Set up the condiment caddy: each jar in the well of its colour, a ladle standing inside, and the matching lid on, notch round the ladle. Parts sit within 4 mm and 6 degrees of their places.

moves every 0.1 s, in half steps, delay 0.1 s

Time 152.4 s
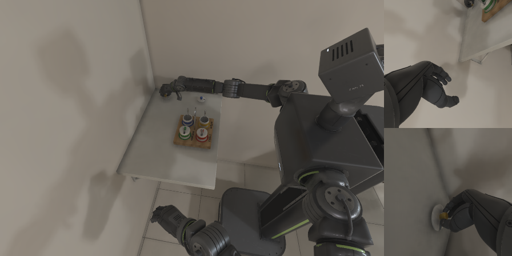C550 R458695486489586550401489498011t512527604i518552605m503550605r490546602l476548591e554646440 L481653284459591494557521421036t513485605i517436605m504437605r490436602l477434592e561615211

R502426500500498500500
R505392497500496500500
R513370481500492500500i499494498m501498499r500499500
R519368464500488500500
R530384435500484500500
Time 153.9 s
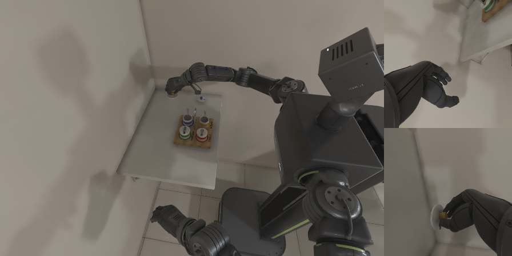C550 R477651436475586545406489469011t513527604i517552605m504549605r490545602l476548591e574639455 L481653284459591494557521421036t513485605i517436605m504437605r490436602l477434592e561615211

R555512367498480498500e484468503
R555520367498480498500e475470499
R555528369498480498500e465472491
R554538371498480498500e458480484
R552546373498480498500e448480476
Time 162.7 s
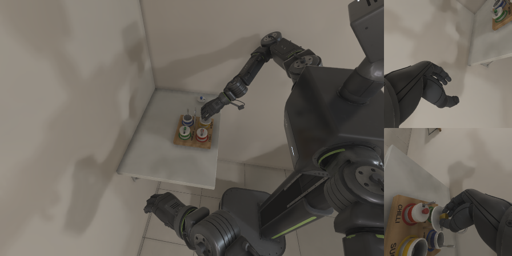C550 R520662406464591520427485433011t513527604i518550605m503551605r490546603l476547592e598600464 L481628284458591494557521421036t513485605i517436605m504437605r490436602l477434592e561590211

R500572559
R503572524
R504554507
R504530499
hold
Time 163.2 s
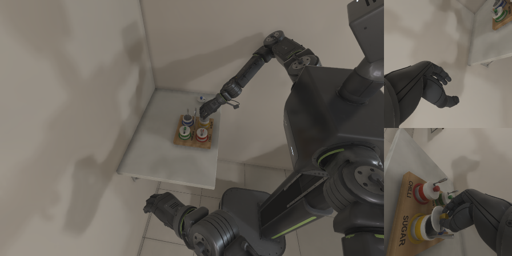C550 R519675417463591519428485432011t513527604i518550605m503551605r490546603l476547592e602599465 L481628284459591494557521421036t513485605i517436605m504437605r490436602l477434592e561590211

hold
hold
hold
R500500502502500498500
R499500504503500493500
R498500509
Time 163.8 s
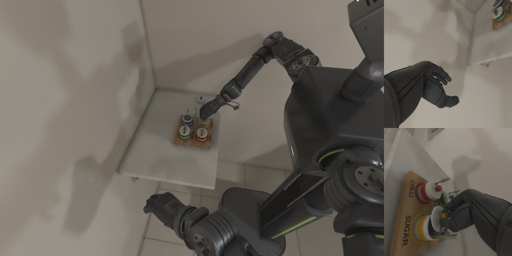C550 R520676416464591519428486432011t513527604i518550605m503551605r490546603l476547592e602600464 L481628284459591494557521421036t513485605i517436605m504437605r490436602l477434592e561590211

R500500510501500496500
R502502510
R504502511
R504502511
R504504511
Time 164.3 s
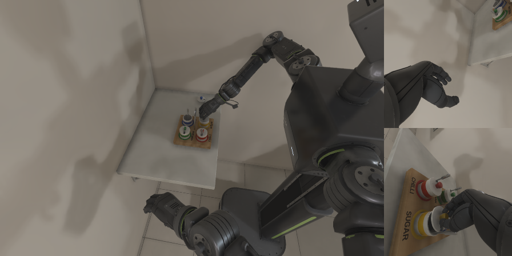C550 R519676419467592520428489432011t513527604i518550605m503551605r490546603l476547592e602600464 L481628284459591494557521421036t513485605i517436605m504437605r490436602l477434592e561590211

R506506509
R505508505
R502510502
R502512500
R502510500
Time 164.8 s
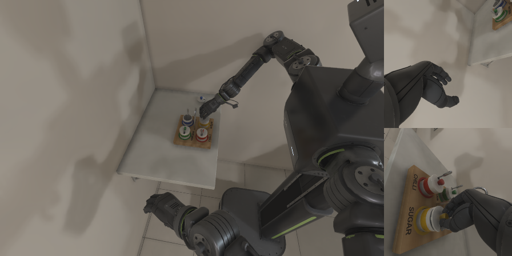C550 R520678420467592520428489432011t513527604i518550605m503551605r490546603l476547592e602600464 L481628284459591494557521421036t513485605i517436605m504437605r490436602l477434592e561590211

hold
R502498500
hold
hold
R502500500
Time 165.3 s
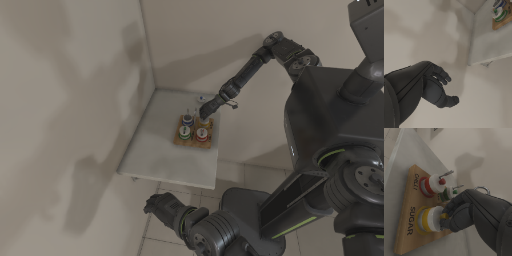C550 R520679420467592520428489432011t513527604i518550605m503551605r490546603l476547592e602600464 L481628284459591494557521421036t513485605i517436605m504437605r490436602l477434592e561590211

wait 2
Rt500506499m500499500
Rt500503499i500498499
R502498500t501500500i500501500m500500499
R502496500t501499500m500501500r500501500l500501500
R502494500t500498500i500502500m500502500r500502500l500502500
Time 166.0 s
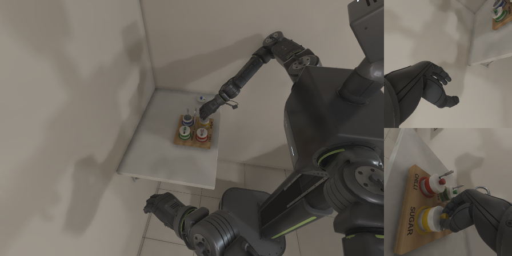C550 R520679420467592520428489432012t512526604i518551605m503552605r490546603l476547592e602600464 L481628284459591494557521421036t513485605i517436605m504437605r490436602l477434592e561590211

R502486500t500498500i500502500m500503500r500503500l500503500
R502474500t500497500i500503500m500504500r500504500l500504500
R502444500500502500500t500492500i500510500m500509500r500512500l500512500
R500420502498508500500t500487500i500514500m500514501r500516500l500516500
R496420509491524498500i500512500m500511501r500513500l500513500
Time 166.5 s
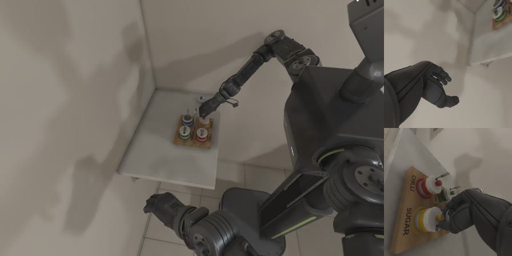C550 R520674420467592520428489432022t513522604i518556606m503557605r489552603l476554592e603598465 L481628284459591494557521421036t513485605i517436605m504437605r490436602l477434592e561590211

R489436518483544497500m500506500r500509500l501510499
R483458528478556500500r500506500
R479476537476562505500
R477486539475562509500
R478492541476562511500
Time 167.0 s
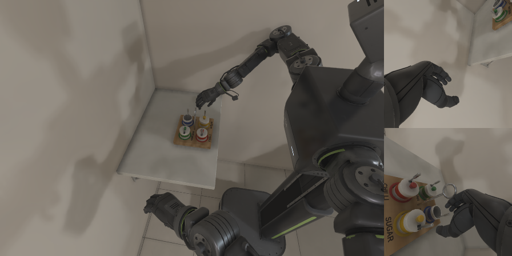C550 R517662425474595518410483459044t513511604i518568606m503568605r489568603l477570591e607594465 L481628284459591494557521421036t513485605i517436605m504437605r490436602l477434592e561590211

R478494541476562513500
R476496542478562513500
R476498542480562512500
R476500542480564510500
R476504542479564506500
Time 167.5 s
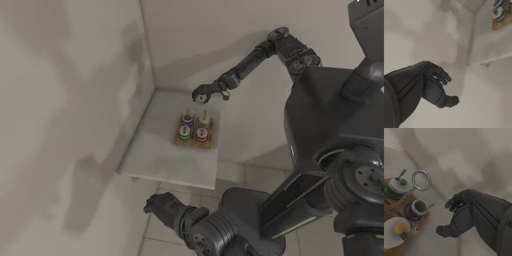C550 R512660434473595514404472509045t513511604i518568606m503568605r489569603l477570591e604596465 L481628284458591494557521421036t513485605i517436605m504437605r490436602l477434592e561590211

R476504544478564504500
R476506542478562502500
R477510539478562502500
R479516537478562504500e453526491
R482522534481562506500e451524489
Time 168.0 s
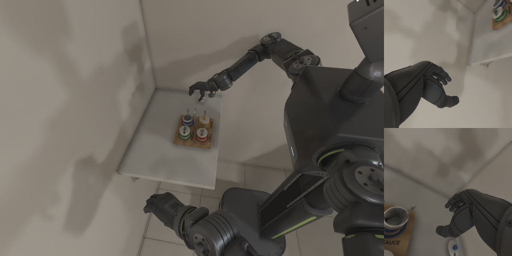C550 R506662444476597510422475557045t513511604i518568606m503568605r489569603l477570591e597601464 L481628284459591494557521421036t513485605i517436605m504437605r490436602l477434592e561590211

R485530527484558509500
R490536520488552511500
R496538511494536509500
R499534506497522507500
R502522502
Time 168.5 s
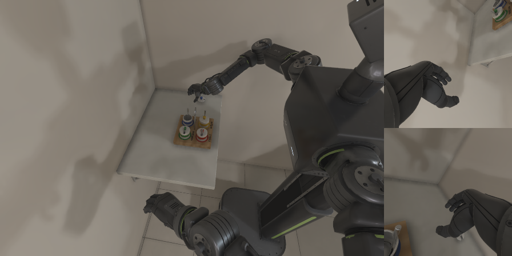C550 R502669449473596508453479586045t513511604i518568606m503568605r489569603l477570591e588607462 L481628284459591494557521421036t513485605i517436605m504437605r490436602l477434592e561590211

hold
R502502500
hold
hold
R509502515500502500500
R521506533504502499500
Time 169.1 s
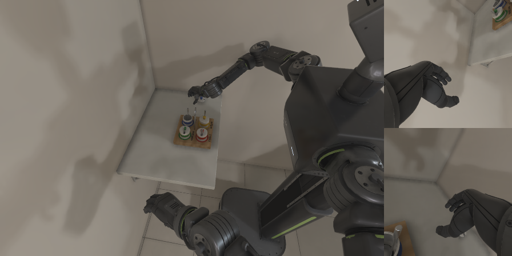C550 R502672450472596509457479588045t513511604i518568606m503568605r489569603l477570591e586609461 L481628284459591494557521421036t513485605i517436605m504437605r490436602l477434592e561590211

R539514562516506497500
R552522586525508495500
R562526606524510489500
R566528615513510481500
R561530610499510476500
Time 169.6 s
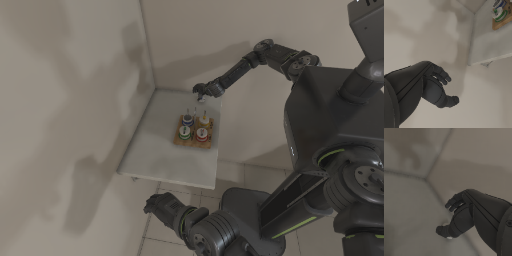C550 R510675464476595521460471587045t513511604i518568606m503568605r489569603l477570591e592607462 L481628284459591494557521421036t513485605i517436605m504437605r490436602l477434592e561590211

R552532596491510475500
R533532563491506484500
R518532529
R508520509
R502510500
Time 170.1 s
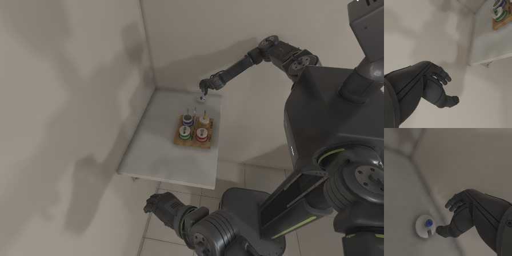C550 R520683482491598519462479590045t513511604i518568606m503568605r489569603l477570591e597604464 L481628284459591494557521421036t513485605i517436605m504437605r490436602l477434592e561590211

hold
hold
R502498500
R502500498t500504500i500497500m500497500r500497500l500496500
R495510495t500509500i500492500m500492500r500492500l500490500
R488524490500500498500t500513500i500488500m500488500r500488500l500487500
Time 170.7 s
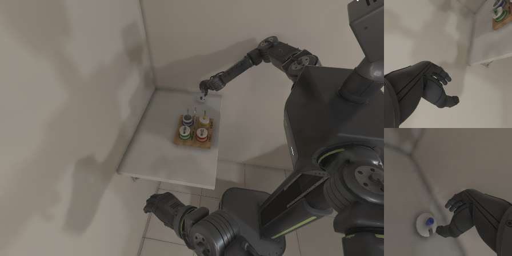C550 R521684482491598519462479590043t513512604i518568606m503568605r489568603l477569591e597605463 L481628284459591494557521421036t513485605i517436605m504437605r490436602l477434592e561590211

R486538491t500511500i500487500m500488500r500487499l500487500e470524492
R488546492t500510500i500488500m500488500r500488499l500494500
R495542495t500503500i500493500m500495500r500494500l500495500
R499532496502498500500t500503500i500496500m500496500r500496500l500497500
Rt500501500i499497500m500499500r500496500l500496500
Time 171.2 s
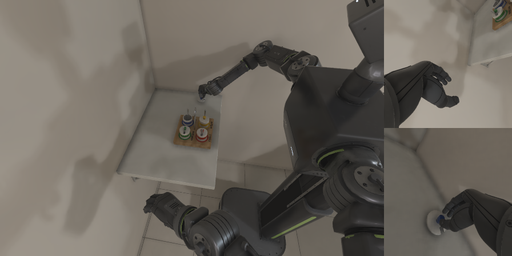C550 R518692481492598519461480590011t513526605i518550606m503551605r489551602l477553591e591610462 L481628284459591494557521421036t513485605i517436605m504437605r490436602l477434592e561591211

Rt500505498i499494498m500498499r500494500l500494500
Rt501507498i499493497
hold
R502502500
hold
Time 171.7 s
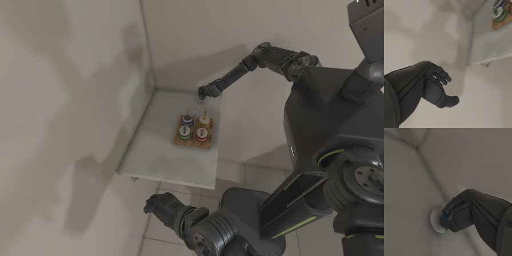C550 R518694481492598520461479590011t512527604i518551606m503550605r489544602l477546591e591611461 L481628284459591494557521421036t513485605i517436605m504437605r490436602l477434592e561591211

hold
R502484500
R502464500500496500500
R502426500500482500500t501505498
R502396498500466500500t501504499i500495499
R493382487500450502500t501505499
R482388473500440502500t501506499
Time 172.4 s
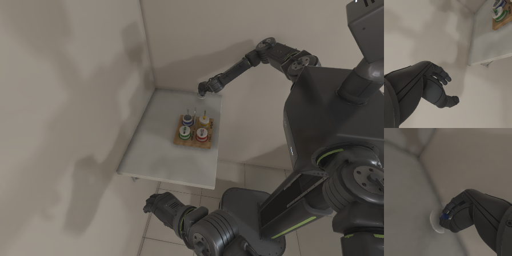C550 R518684481491598519452479585011t512526604i518550606m503550605r489544602l477546591e596605463 L481628284459591494557521421036t513485605i517436605m504437605r490436602l477434592e561591211

R462406454500434500500t501508498i499494498m500499500r500499500l500499500
R447428437500430500500i499493498
R436448425498430500500t501508498
R433462418498430502500
R437472409498430502500
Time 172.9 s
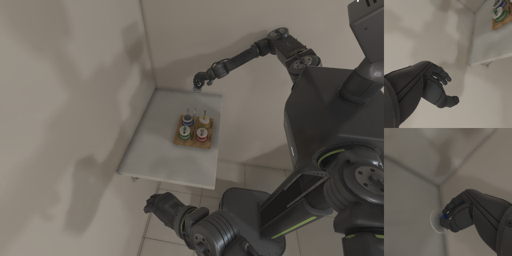C550 R509665470483598512418479553011t512526604i518550606m503549605r489544602l477545591e604596465 L481628284459591494557521421036t513485605i517436605m504437605r490436602l477434592e560591211

R446480401500430502500
R457484394500430502500
R468490390500430502500
R481496385498430500500e465506497
R493504383498430500500e465502497
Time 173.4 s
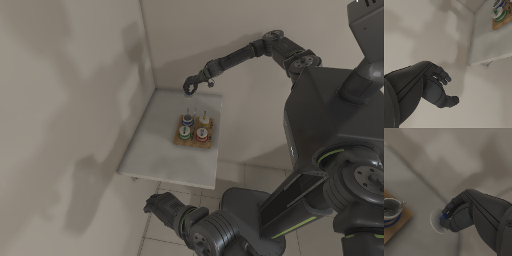C550 R497661448479598502402479504011t512526604i518550606m503549605r489544602l477545591e598598465 L481628284459591494557521421036t513485605i517436605m504437605r490436602l477434592e561591211

R500510380498430500500
R503520383498434500500
R502546410498450500500
R499572443498468500500
R498572472500484500500
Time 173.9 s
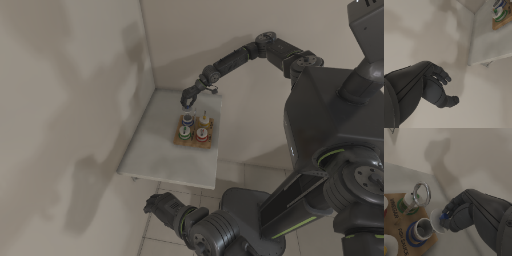C550 R496664424481598492412479457011t512526604i518550606m503549605r489543602l477545591e589600463 L481628284459591494557521421036t513485605i517436605m504437605r490436602l477434592e561590211

R500554490
R504530497
hold
hold
hold
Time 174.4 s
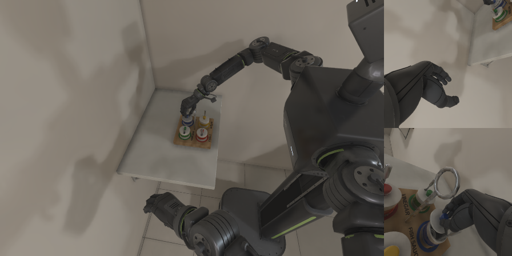C550 R496675421481598490415479451011t512526604i518550606m503549605r489543602l477545591e585605462 L481628284459591494557521421036t513485605i517436605m504437605r490436602l477434592e561590211

hold
hold
R498500502498500498500
R497500505
R498500509500502498500
R502500510
